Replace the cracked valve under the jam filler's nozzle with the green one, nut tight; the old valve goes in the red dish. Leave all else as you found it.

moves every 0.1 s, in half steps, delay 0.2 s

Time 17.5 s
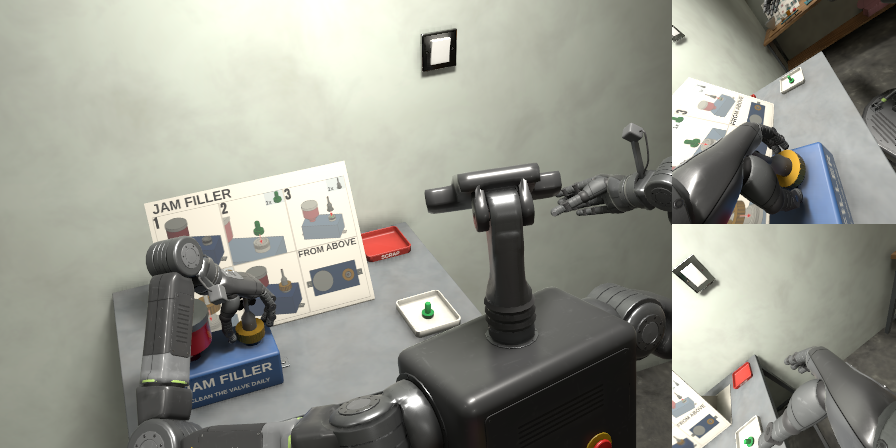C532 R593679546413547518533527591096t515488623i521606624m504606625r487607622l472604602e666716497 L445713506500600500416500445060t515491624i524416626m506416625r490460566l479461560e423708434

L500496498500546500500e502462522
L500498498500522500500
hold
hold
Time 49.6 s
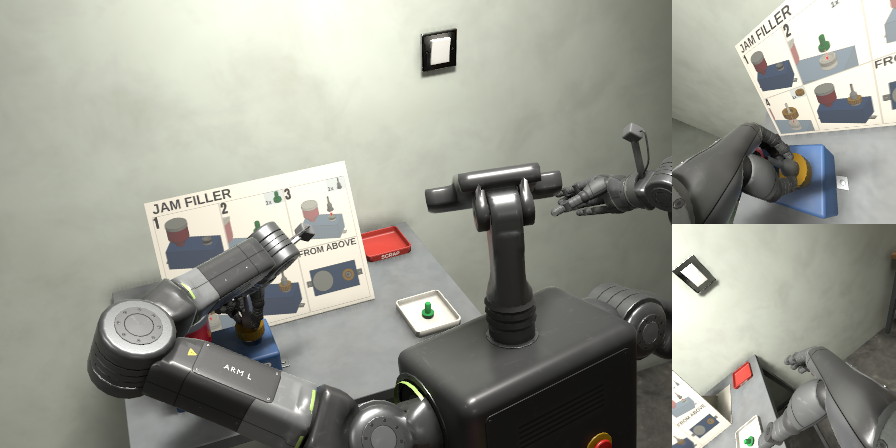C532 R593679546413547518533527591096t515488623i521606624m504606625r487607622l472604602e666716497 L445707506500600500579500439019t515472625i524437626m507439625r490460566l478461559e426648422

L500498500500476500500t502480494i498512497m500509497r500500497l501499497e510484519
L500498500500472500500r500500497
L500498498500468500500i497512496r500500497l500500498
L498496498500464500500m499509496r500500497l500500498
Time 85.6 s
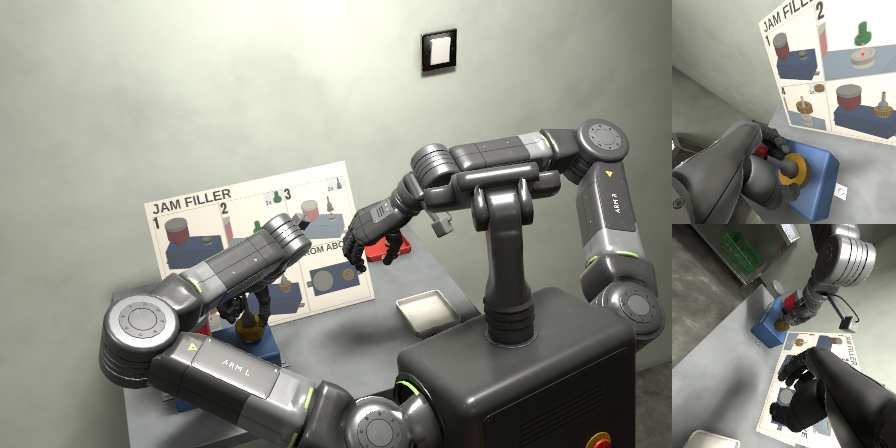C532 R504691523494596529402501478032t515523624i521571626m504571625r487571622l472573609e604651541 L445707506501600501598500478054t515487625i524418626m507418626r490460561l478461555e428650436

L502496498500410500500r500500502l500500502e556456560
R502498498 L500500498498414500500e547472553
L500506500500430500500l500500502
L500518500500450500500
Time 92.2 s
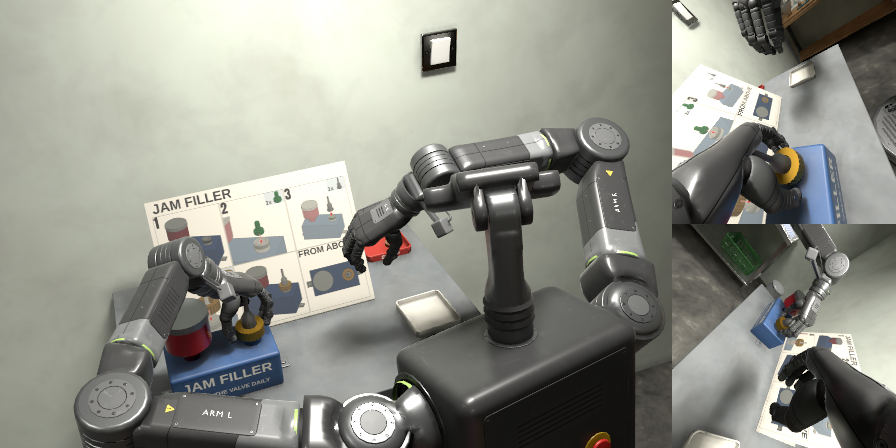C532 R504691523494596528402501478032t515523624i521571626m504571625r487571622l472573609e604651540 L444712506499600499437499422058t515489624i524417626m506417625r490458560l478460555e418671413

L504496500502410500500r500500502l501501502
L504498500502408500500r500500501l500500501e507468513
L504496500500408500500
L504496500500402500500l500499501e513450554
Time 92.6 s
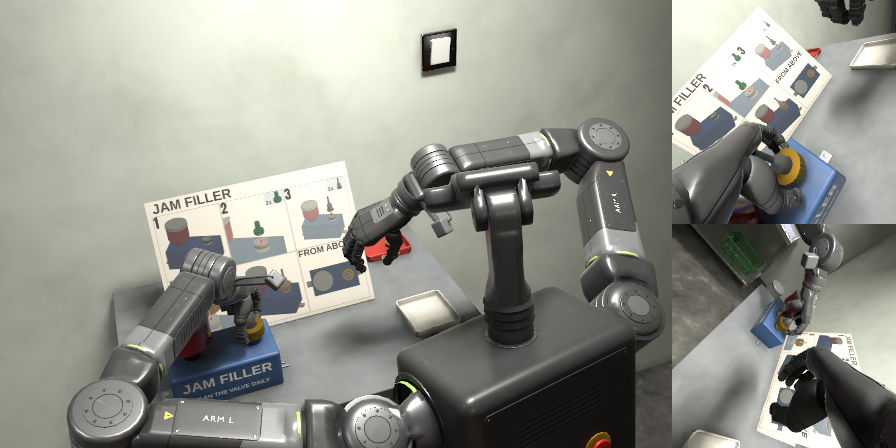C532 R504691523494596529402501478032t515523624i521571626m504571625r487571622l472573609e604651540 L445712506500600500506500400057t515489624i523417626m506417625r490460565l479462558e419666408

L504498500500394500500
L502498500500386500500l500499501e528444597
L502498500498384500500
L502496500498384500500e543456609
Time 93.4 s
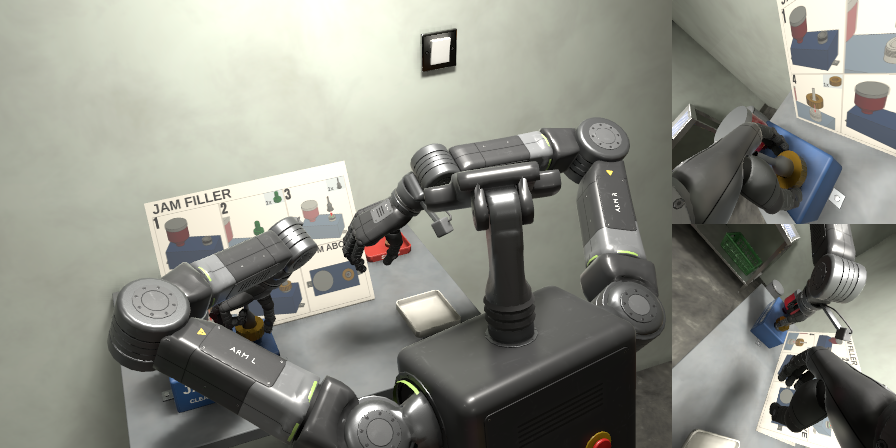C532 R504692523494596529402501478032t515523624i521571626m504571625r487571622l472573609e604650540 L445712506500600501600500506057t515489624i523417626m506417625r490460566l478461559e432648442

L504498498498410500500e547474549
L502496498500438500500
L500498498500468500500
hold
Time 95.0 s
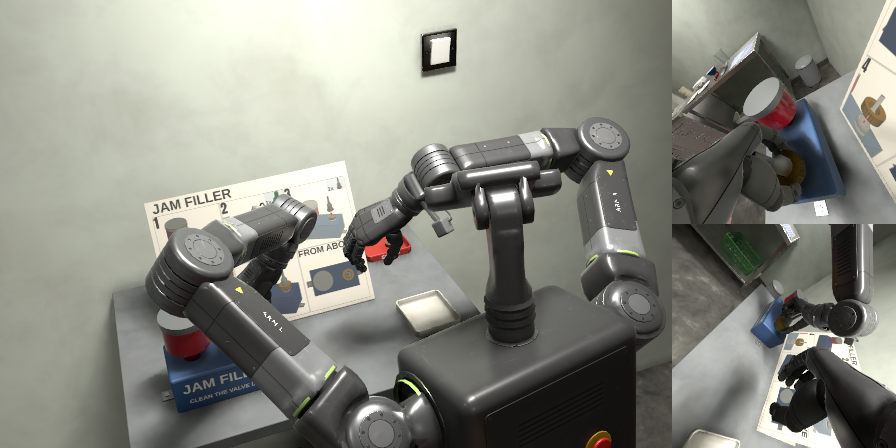C532 R504692523494596528402500478032t515523624i521571626m504571625r487571622l472573609e604650540 L445712506501600500590499543045t516483624i524424625m506424625r490460563l479461557e439641448

L500496496502606502500t500475494i499513498m500513497l500500498
L500496498500606502500t499479496i499510499m500510498r500500497l500500498e455522413
L500498498500606500500t499483497i499508499m500508499l500500498
L500498496502606500500t498486498i499507499m500507499r500499497l500499498e450562404
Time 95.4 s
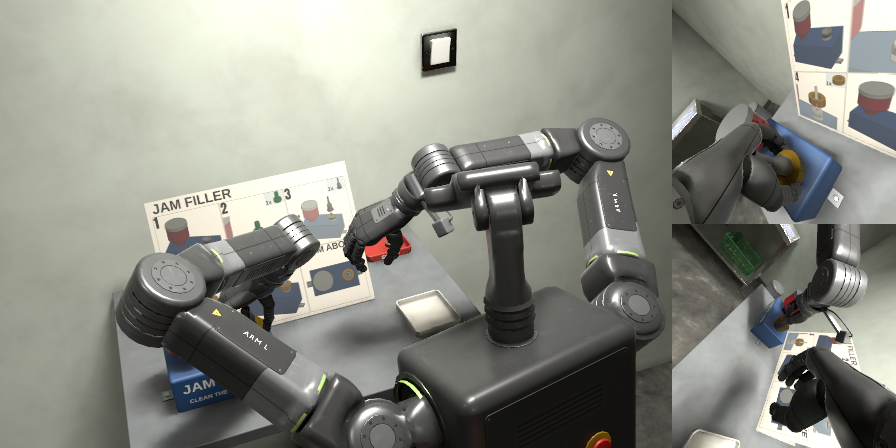C532 R504691523494596528402500478032t515523624i521571626m504571625r487571622l472573609e604651540 L445712506500600500598500480044t516483624i524424625m506424625r490460561l479460555e434642436

L500498496502604500500t498488498i499506499m500506499l500499498
L500498496502600500500t498489498i499506499r500499498
L500498496502598500500l500499499
L500498498502594500500t499487498i499508499m499508498r499499499
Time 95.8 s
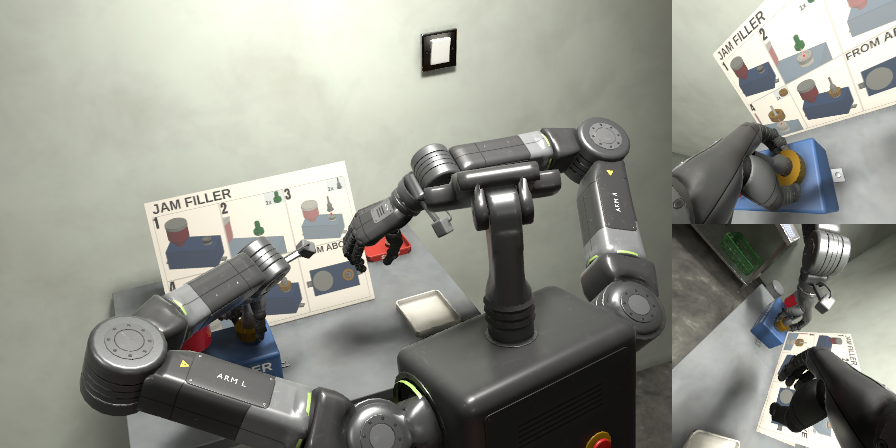C532 R504692523494596528402500478032t515523624i521571626m504571625r487571622l472573609e604650540 L445712506500600500551500414046t516483624i524423625m507423625r490459557l478459552e423655414

L500498498500590500500t499484498i499510499m499510498
L500498498500588500500t499483497m500510497r500499499
L500498498500590498500r500499499e487546505
Re500500500 L500498498500590498500t499485497e487556527
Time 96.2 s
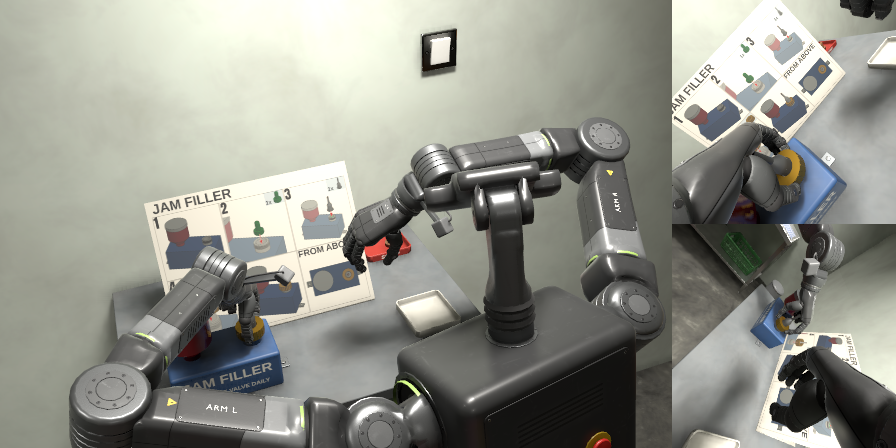C532 R504691523494596529402500478032t515523624i521571626m504571625r487571622l472573609e604650540 L445712506499600499488499401045t516483624i524423626m506423625r490458556l478458551e420663407

L500498498500596498500
L500498498500602500500t499486498i499509499
L500498498500606500500m500509498
L502498498500606498500t499487498
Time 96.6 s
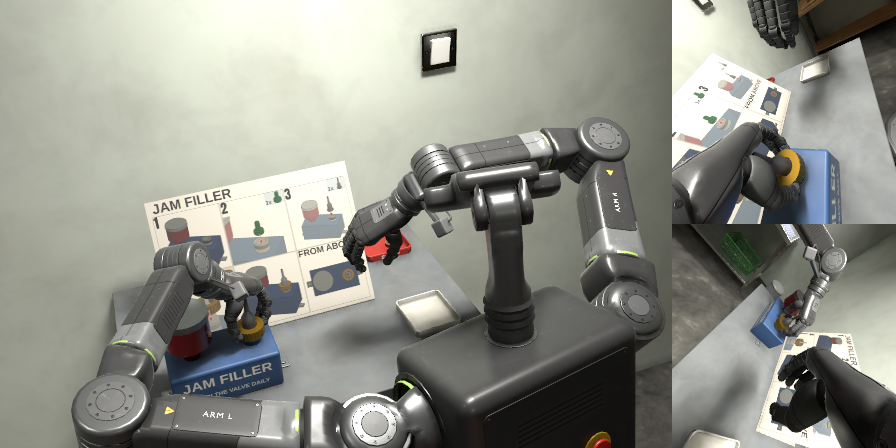C532 R504691523494596529402501478032t515523624i521571626m504571625r487571622l472573609e604650540 L445712506500600500435500424045t516483624i524423626m507422625r490457556l478458551e418671412

L502498498500606498500t500487498e514504594
L502498498500602500500
L502498498500592500500t501487498i499507499e525488585
L502498498498574500500
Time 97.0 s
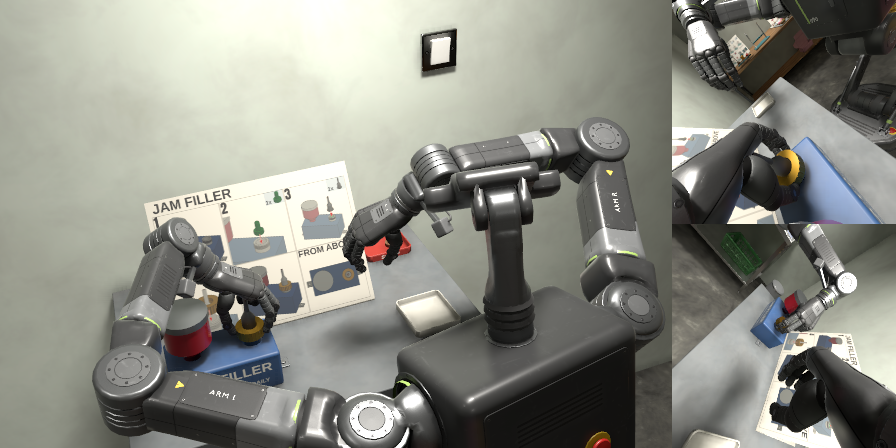C532 R504692523494596529402501478032t515523624i521571626m504571625r487571622l472573609e604650540 L445712506500600501400500498045t515483624i524423626m507422625r490457556l478458551e421673433

L502496498500542502500t501487498
Lm499508498
hold
hold
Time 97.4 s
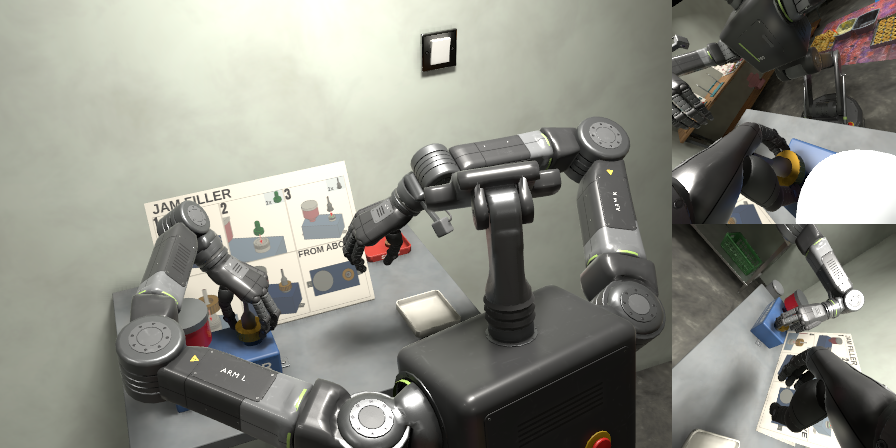C532 R504692523494596528402501478032t515523624i521571626m504571625r487571622l472573609e604650540 L445712506500600500405500533045t515484624i524424626m506423625r490457556l478458551e424672442

L502498498500494500500t501493499i500503499m500504499
L502498498500484500500t501500500i501500500m501500500
L500498498500462500500t500501500i500499500m501499500e489500471
L500498498500438500500t500501500i500498500m500498500
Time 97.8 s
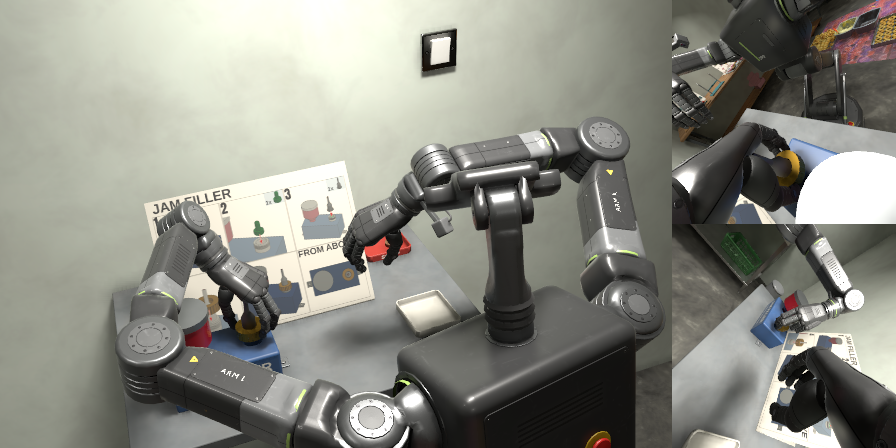C532 R504691523494596529402501478032t515523624i521571626m504571625r487571622l472573609e604650540 L445712506500600500404500528047t515485624i524423625m506422625r490457556l478458551e423672441

L500498498500412500500t500502500i499498500m500498500e478500419
L500496498500394500500t500503500i499497500m500498500
L502496498500384500500t500504500i500495500m500496500r500500503l501502502e485494396
L502496498502384498500r500501504l501502503
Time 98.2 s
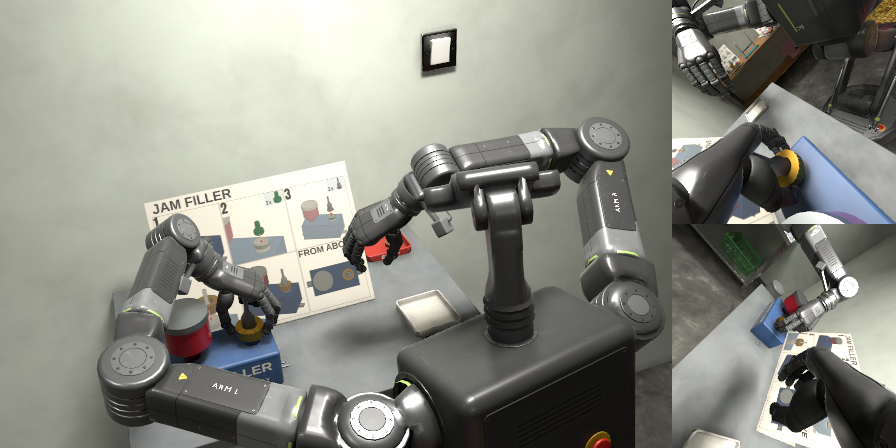C532 R504691523494596528402501478032t515523624i521571626m504571625r487571622l472573609e604650540 L445712506499600499404499471052t515487624i523420626m506419625r490457556l478458551e419672426

L504496500502392498500i500498500r500502507l500502506e498486421
L504496500502402500500m500500499l500501505
L504494500502408500500i500501500m500501500r500499503e506476456
L504498498502410500500r500500502l501500502
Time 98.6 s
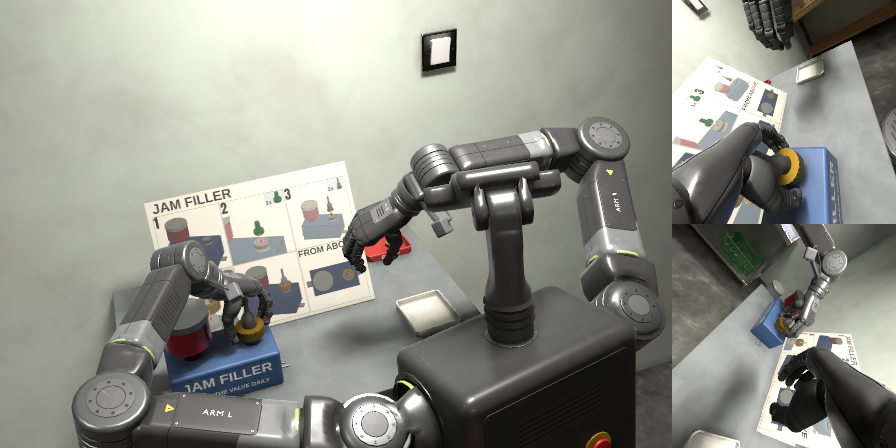C532 R504691523494596529402501478032t515523624i521571626m504571625r487571622l472573609e604650540 L445712506500600499445499417058t515490624i524416626m506417625r490459562l478461556e418670413

L502496500500410500500r500500502
L504496500500410500500l500500501
L504498500500408500500r500501501l500500501e509458531
L504498500500402500500r500501501e517442554
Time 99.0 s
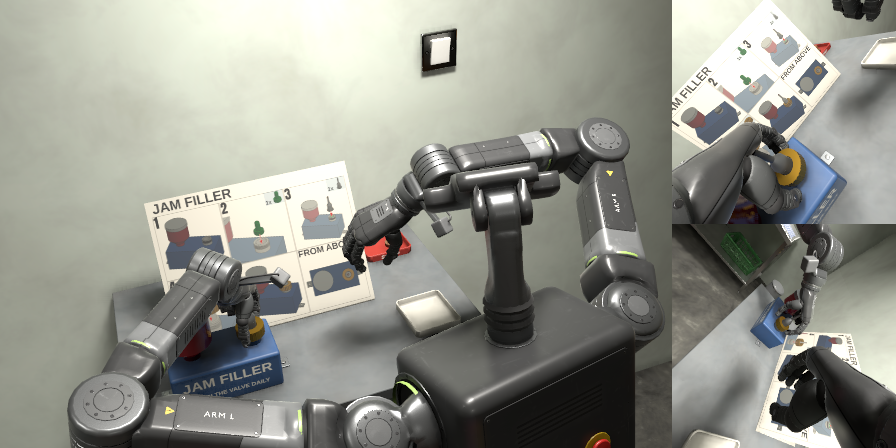C532 R504691523494596529402501478032t515523624i521571626m504571625r487571622l472573609e604651540 L445712506500600500506500400057t515490624i524417626m506417625r490459565l479461559e419666407

L502496500500394500500
L502498500500386500500
L502500500498384500500e539448609
L504498500498382500500
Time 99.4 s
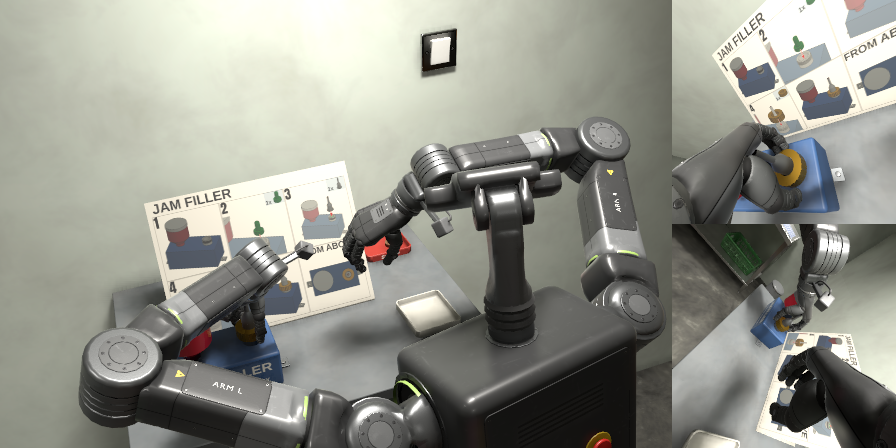C532 R504692523494596529402501478032t515523624i521571626m504571625r487571622l472573609e604650540 L445712506501600501578500437057t515490624i524417626m506418625r490460566l479461560e424654422

L504496498498384502500e548468603
L504498498498382500500
L502500498496382500500e552480586
L504500498496392498500e549480569
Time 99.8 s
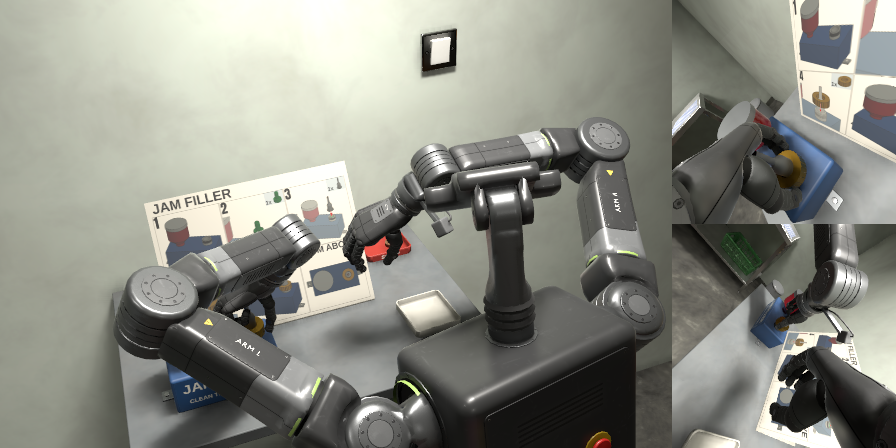C532 R504692523494596529402501478032t515523624i521571626m504571625r487571622l472573609e604650540 L445712506500600501600500505057t515490624i524417626m506418625r490460566l479461560e430647437

L504496498498410500500e545478551
L502498496498438500500e529486529
L500496498500470500500
hold
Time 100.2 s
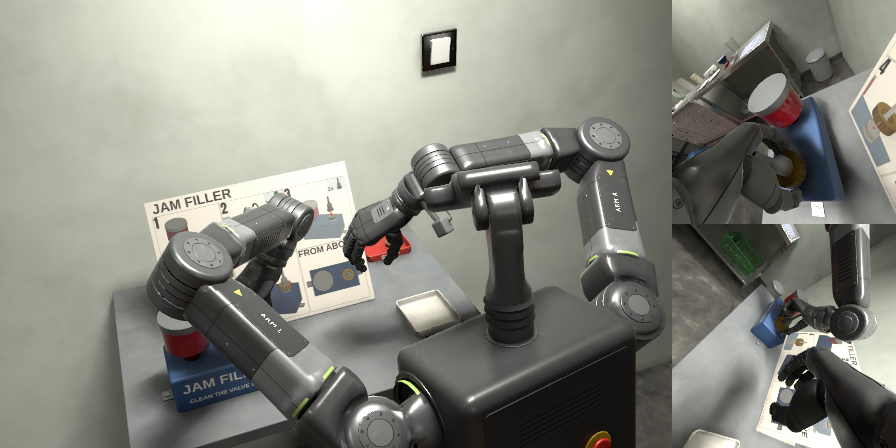C532 R504691523494596529402500478032t515523624i521571626m504571625r487571622l472573609e604650540 L445712506500600500569500572057t515490624i524417626m506418625r490460566l479461560e441643453

hold
L502498498
Lt500498500i500502500m500502500
L502498498500504500500t500495500i500505500m500505500
L500500498500506500500m500505500
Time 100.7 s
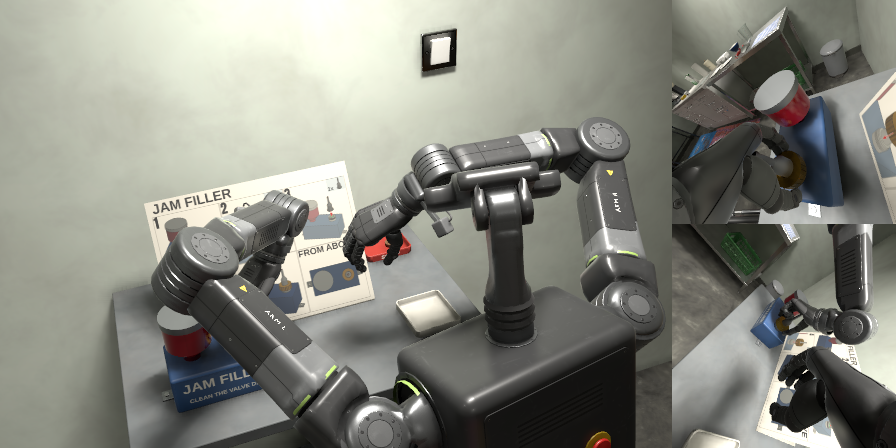C532 R504691523494596529402500478032t515523624i521571626m504571625r487571622l472573609e604650540 L445712506500600500567500575057t515490624i524417626m506418625r490460566l479461560e442643453

L500498498500510500500t500495500i500505500m500505500
L500498498500516500500t501500500i500501500m500501500
L502498498500534500500t501488499i499505499m500505499r500500499l500500499
L502498498500554500500t502475495i499511498m500511497r500500497l501500497
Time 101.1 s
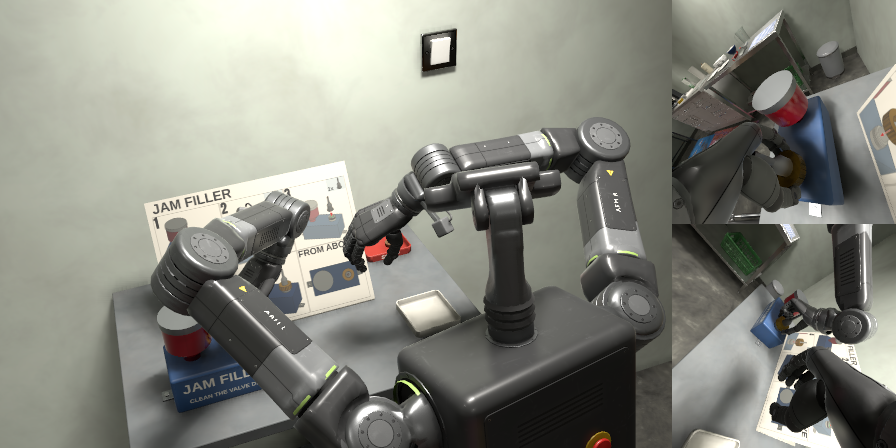C532 R504691523494596528402500478032t515523624i521571626m504571625r487571622l472573609e604650540 L445712506500600500570500572049t515486624i524422626m506423625r490460566l479461560e442642453

L502498498500580500500t502467491i499516497m500515495e482488458
L500498498502600500500t501471493i499515497m500513496r500500497l501499497
L500496498502612500500t500473494i499516497m500514496r500500497l501500497
L500496498500614500500t500477495i499513498m500512497r500500497l500500498e453518411
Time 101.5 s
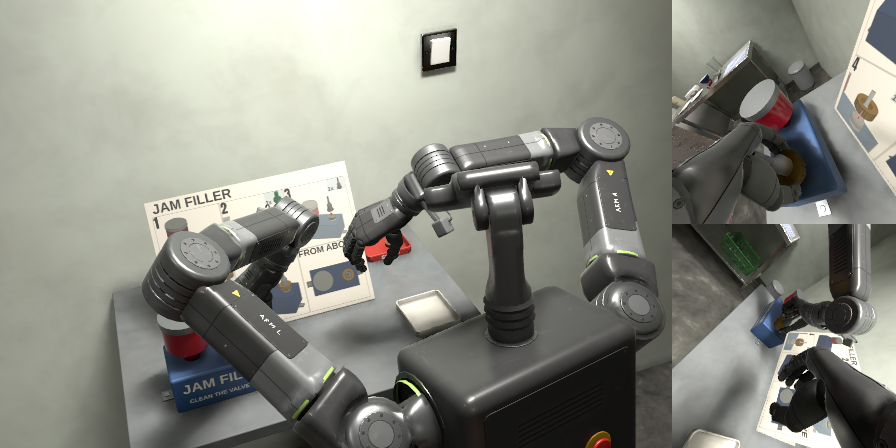C532 R504691523494596528402500478032t515523624i521571626m504571625r487571622l472573609e604650540 L445712506501600500591500541044t516483624i524423625m506424625r490460563l479461557e439641447

L500498498500616500500t500481497i499511499m500510498r500500497l500500498
L502498498502614500500t499485498i498508499m500508499r500499497l500500498e453540395
L502496498502612500500t499488498i499507499m500506499l500499498
L502498498500608500500t499492499i499505499m500505499r500499498l500499498
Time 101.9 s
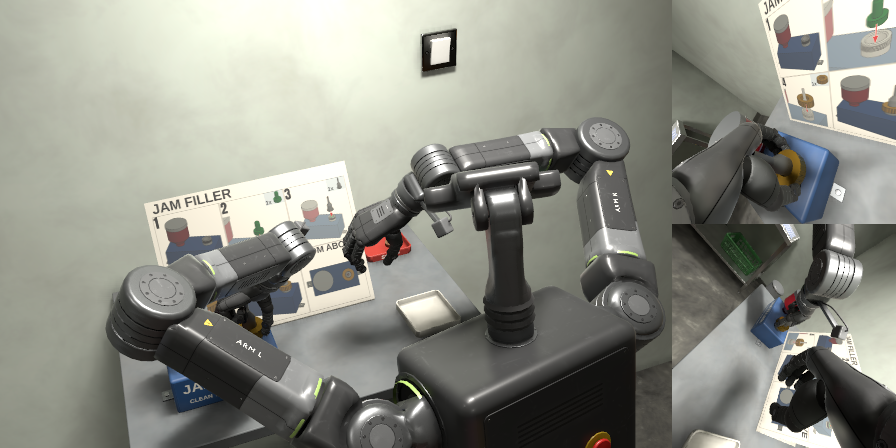C532 R504692523494596528402500478032t515523624i521571626m504571625r487571622l472573609e604650540 L445712506501600499588499452045t515483625i525423626m506424625r490460560l479461554e427647424

L502498498500600500500t499493499m500505499e475554427
L502498498502590500500i499507499r499499499l500499499
L502498498502586498500t500490498i499508499m500507498
L502496498500586498500t500488498i499509499m500508498r499499499e486548484
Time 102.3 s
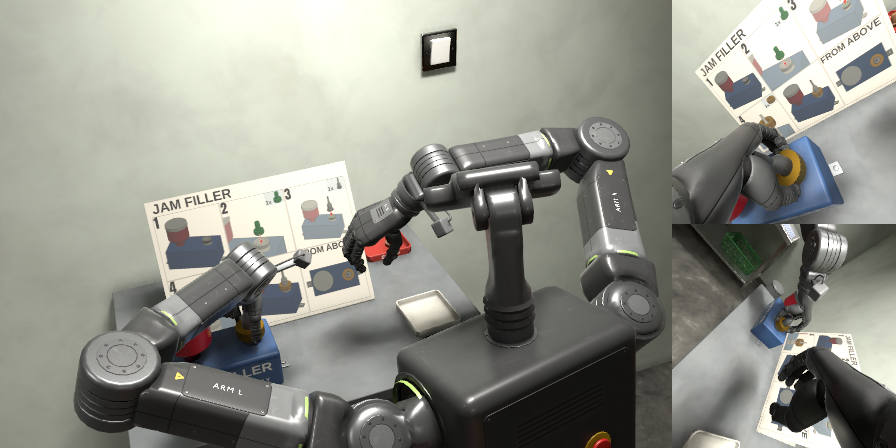C532 R504692523494596528402501478032t515523624i521571626m504571625r487571622l472573609e604651540 L445712506499600499531500405046t515484625i524422625m506423626r490459557l479460552e422657409

L502496498500586498500t500487498r500499499l500499500e484558502
L500498498500588498500t500485498i499510499m500509498e484562520
L500498496498594498500r500499499
L502498496498600498500t500486498
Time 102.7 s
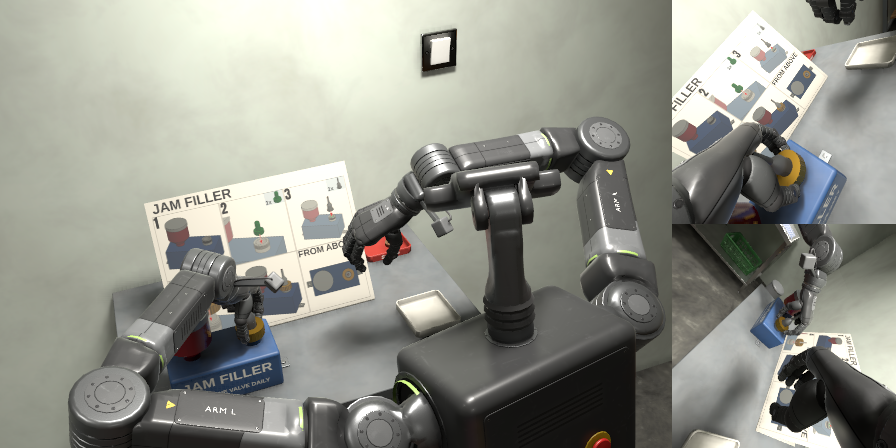C532 R504692523494596529402501478032t515523624i521571626m504571625r487571622l472573609e604651540 L445712506499600500470500405045t515483624i524423626m506423626r490458556l478458551e419668409

L502498498498608498500t500487498
L502498498498612498500t500488498
L502498496498614500500t500489499i499509499m500508498e515500606
L502498496498612500500t500490499
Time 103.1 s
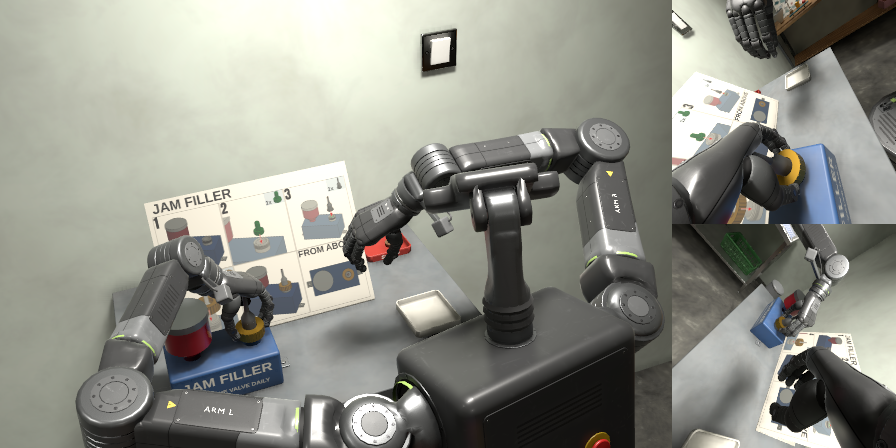C532 R504691523494596529402500478032t515523624i521571626m504571625r487571622l472573609e604651540 L445712506499600500420500440045t515483624i524422626m506423626r490457556l478458551e418672418

L502498496498598500500i499508499
L502498498498576498500t501490498m500507498
L500498498498544500500t502491499i499506499e516496542
hold
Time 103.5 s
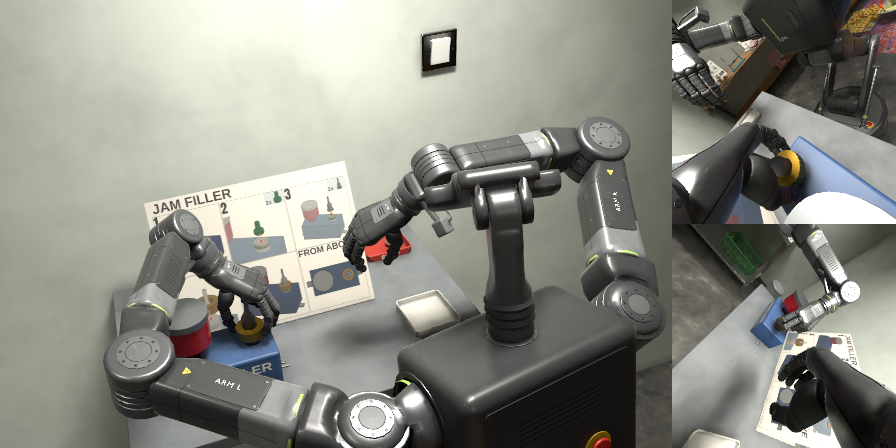C532 R504692523494596528402501478032t515523624i521571626m504571625r487571622l472573609e604650540 L445712506500600501402500520045t513484625i524423626m506424626r490457556l478458551e423673440

Lt501488498i499507499
L500496496500500500500t502486498i499508499m500508498
hold
hold
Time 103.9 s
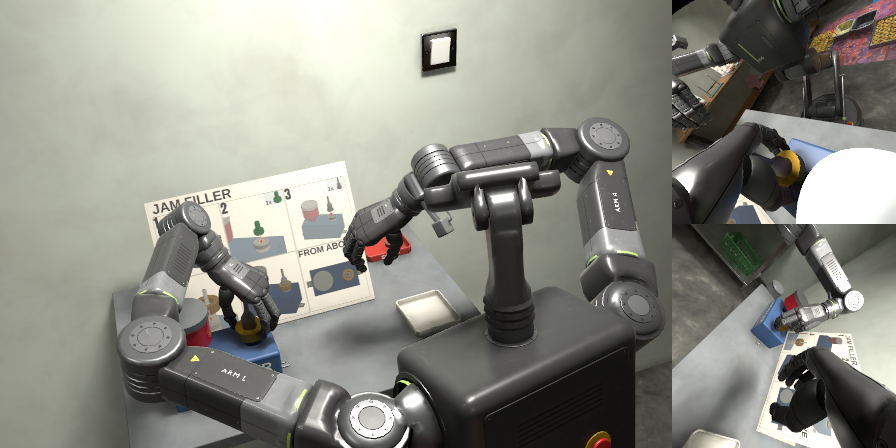C532 R504691523494596529402500478032t515523624i521571626m504571625r487571622l472573609e604650540 L445712506500600500405500533045t514484624i524423626m506424625r490457556l478458551e424672442

L500496498500492500500t501493499i500504499m500504499
L500498498500484500500t499500500i501500500m501500500
L500498498500460500500t500501500i500499500m500499500
L502496498500436500500t501502500i499498500m500499500
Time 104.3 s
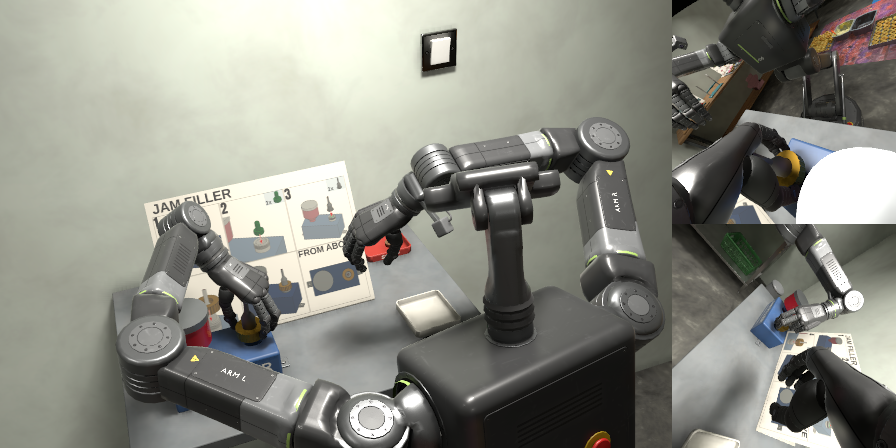C532 R504691523494596528402500478032t515523624i521571626m504571625r487571622l472573609e604650540 L445712506500600500405500532046t514484624i524423626m506424625r490457556l478458551e424672442

L500496498500410500500t501502500i499498500m500498500e478500421
L500498498500392500500t501503500i500497500m500498500
L502498498500384500500t501504500i500496500m500495500r500501504l501502502e485494396
L502498498502382498500m500496499l500501503
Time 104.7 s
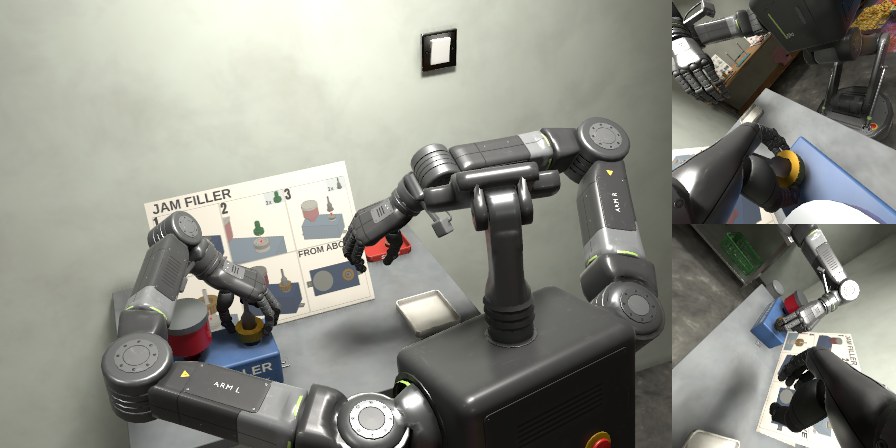C532 R504691523494596528402500478032t515523624i521571626m504571625r487571622l472573609e604650540 L445712506500600500402499482052t514487624i523420626m506420626r490457556l478458551e419672427

L504494500502392498500t501501500m500498499r500503504l501502505e498484421
L504496500502400498500r500501505l500501504
L506494501502406500500m500501500r500501505e506476458
L504498500502408500500r500500504l500500502
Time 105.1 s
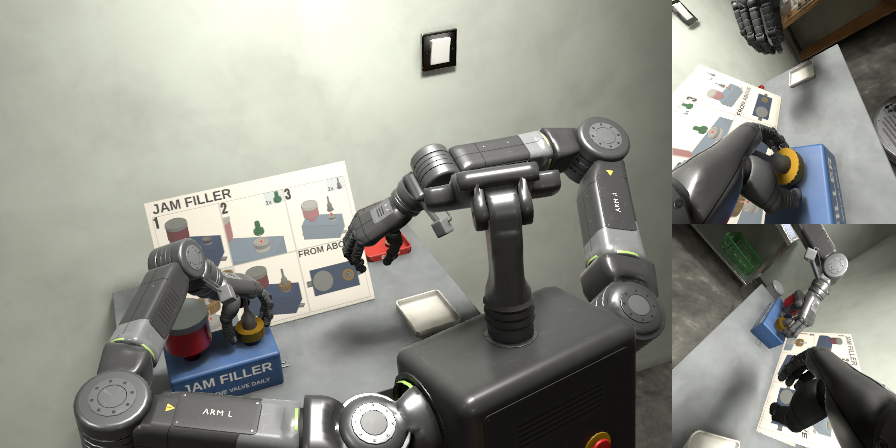C532 R504691523494596528402501478032t515523624i521571626m504571625r487571622l472573609e604650540 L445712506500600499445499417058t515490624i523417626m506416625r490460560l478460555e418670410

L504496500502410500500
L504496500500410498500r500500502l501500502
L504496500500408500500r500500501e509460533
L504496500500404500500e515446552
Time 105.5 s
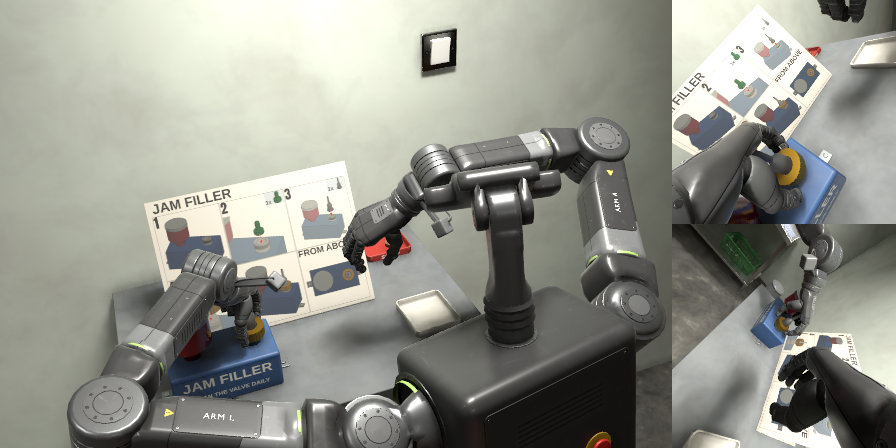C532 R504691523494596529402501478032t515523624i521571626m504571625r487571622l472573609e604650540 L445713506500600500507500400058t515489624i523417626m506417625r490460565l478460558e419665408

L504498500500394500500
L502498500500386500500e530442598
L502498500498384502500
L502496500498384502500e545456611
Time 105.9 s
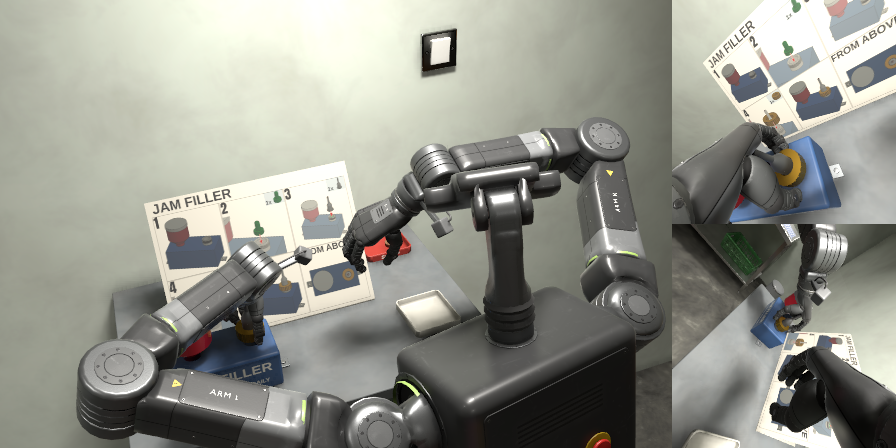C532 R504691523494596529402501478032t515523624i521571626m504571625r487571622l472573609e604650540 L445712506501600500563499422057t515489624i523417626m506417625r490460566l479460559e422657417

L504498498498384500500
L504498498498382500500e550476598
L504500498496384500500e554474584
L504498498498392500500e557468568
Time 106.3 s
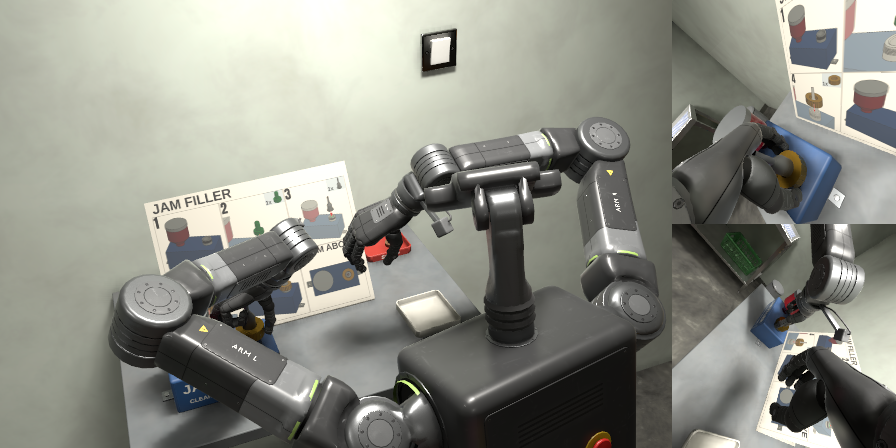C532 R504692523494596528402501478032t515523624i521571626m504571625r487571622l472573609e604650540 L445712506500600501600500505057t515489624i523417626m506417625r490460566l479460559e432648442

L502498498498410500500e543480549
L502496498500438500500
L502498498500470500500
hold
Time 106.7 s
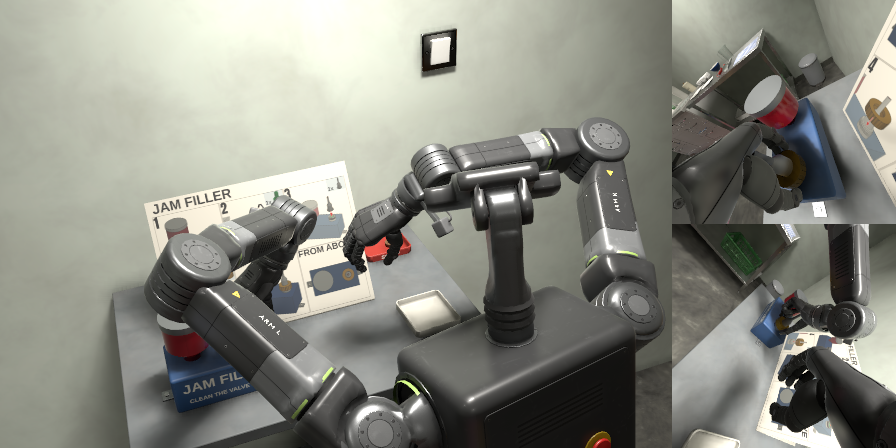C532 R504691523494596529402501478032t515523624i521571626m504571625r487571622l472573609e604650540 L445712506500600500573500569057t515489624i523417626m506417625r490460566l479460559e441643453

hold
L500498498500500498500
hold
Lt500498500i500502500m500502500
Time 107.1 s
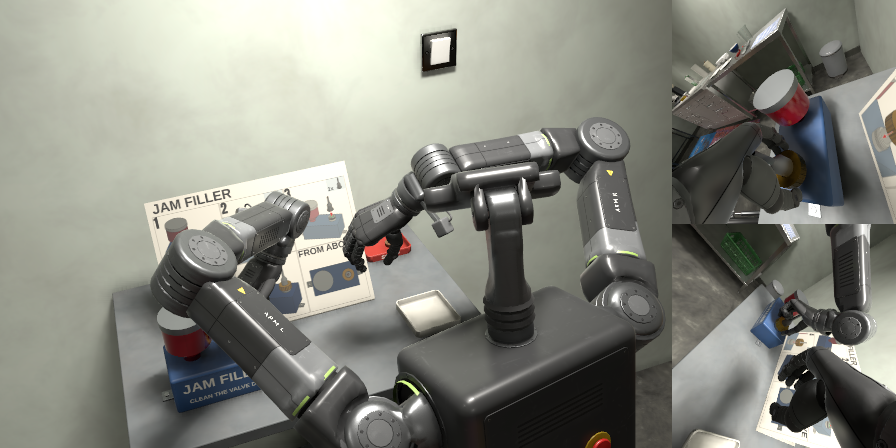C532 R504691523494596529402500478032t515523624i521571626m504571625r487571622l472573609e604650540 L445712506500600500567500574057t515489624i523417626m506417625r490460566l479460559e441644453

L502498498500502500500t500495500i500505500m500505500
L502498498500506500500
L502496498500512500500t500495500i500505500m500505500
L500496498500518500500t500499500i500501500m500501500
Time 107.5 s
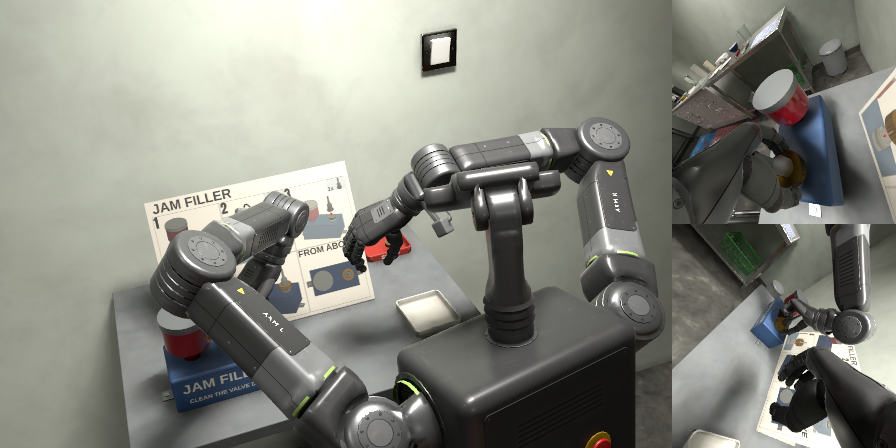C532 R504691523494596528402500478032t515523624i521571626m504571625r487571622l472573609e604650540 L445712506501600500567500574051t515487624i523420626m506420625r490460566l479460559e441644453

L500498498500532500500t501487498i500506499m500505499r500500498l500500499
L500498498500552500500t502474494i499512497m500510497r500500497l500500497
L500498498502580500500t502467491i499516497m500514496r500500497e482488458
L500498498502602500500t501471493i499514498r500500497l501499498
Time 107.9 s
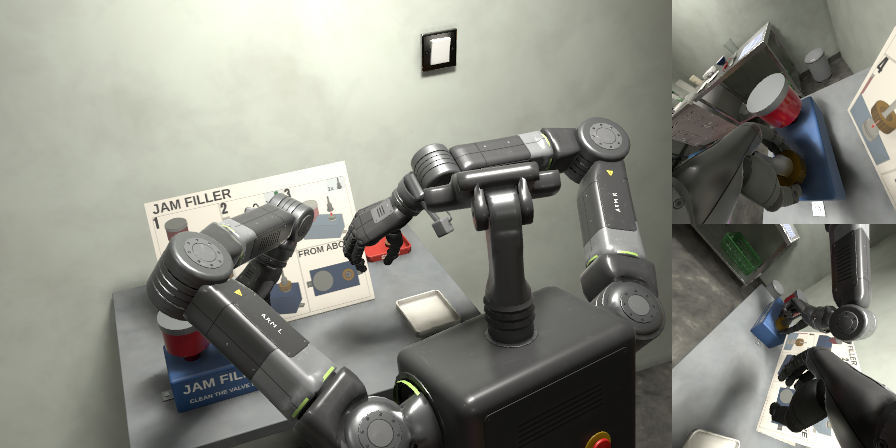C532 R504692523494596528402500478032t515523624i521571626m504571625r487571622l472573609e604650540 L445712506501600500583500555045t516483624i524423625m506423625r490460564l479460558e439643450

L500496498502614502500i499515498m500514497r500500497l501499498
L500498498502616500500t501475494i498514498m500512497r500500497l501499498e455518411
L500498498500616500500t500479496i498511498m500510498r500500497l500500498
L500498498500614500500t500484497i499508498m500507498r500499497l500500498e453542395
